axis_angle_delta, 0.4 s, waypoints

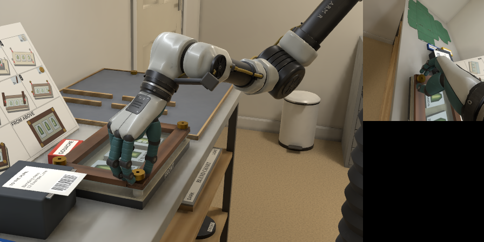R 529 -410 69, -1 -1 -100, 99 -10 -1, 31, tips 15 24 124, 24 70 125, 6 70 125, -10 41 65, -22 40 58. Base. Camera 1056 69 434, -76 -55 -35, -60 80 3

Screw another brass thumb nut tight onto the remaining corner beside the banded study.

position: 0.1 0.0 0.1; rotation: 0.02 0.00 1.00 46.4; gripper: 3.2; thumb: -0.1 0.0 0.0; index: 0.0 0.0 0.0; middle: 0.0 0.0 0.0; ring: 0.0 0.0 0.1; little: 0.0 0.0 0.0
base: 0.0 0.0 0.0
